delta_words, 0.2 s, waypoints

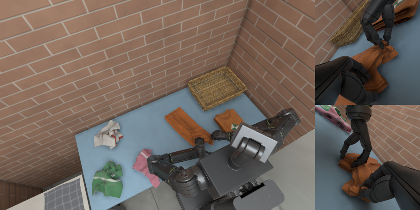R 316 1298 487, -32 94 12, -88 -35 33, 0, tips 13 31 105, 18 45 106, 2 41 105, -10 38 102, -23 40 91. L 221 1310 447, 1 100 6, -22 6 -97, 28, tips 13 -19 105, 17 -60 105, 3 -60 105, -11 -60 102, -23 -62 92. Base. Camera 1328, -6 85 52, 100 7 0

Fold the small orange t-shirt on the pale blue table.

R right 0t506541474i497473486m503488493r500500500 L down 2 tipaway 0t500500500i501500501m500499501r500500500l500500500 B500500500
